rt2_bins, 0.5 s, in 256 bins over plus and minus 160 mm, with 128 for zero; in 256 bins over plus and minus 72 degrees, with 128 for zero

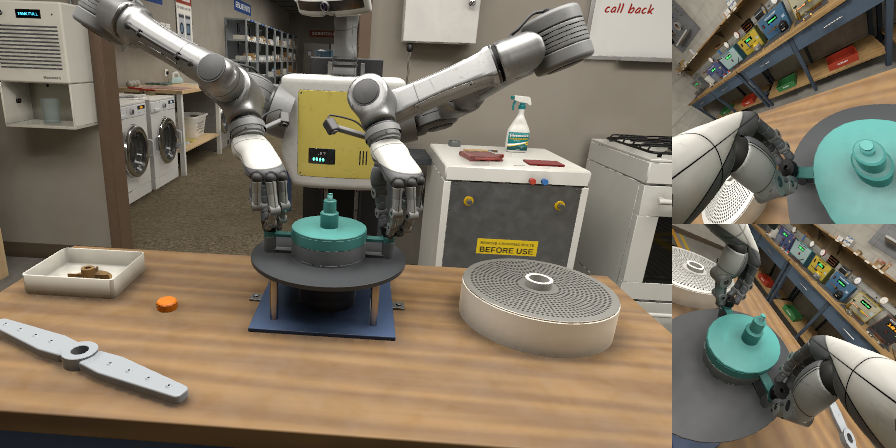R 552 -100 976, 0 1 -100, 86 51 0, 20, tips 15 31 134, 26 67 135, 7 67 135, -11 44 71. L 553 111 976, 0 0 -100, -86 -52 0, 22, tips 15 -29 134, 26 -66 136, 7 -68 135, -11 -43 72. Base. Camera 1382 56 1245, -95 -5 -31, -6 100 4

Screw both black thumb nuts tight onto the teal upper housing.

0 127 129 128 127 129 37 246 128 134 126 127 124 127 128 124 127 128 128 125 127 129 127 128 128 36 246 129 116 124 126 134 126 127 134 125 128 128 124 128 128 128
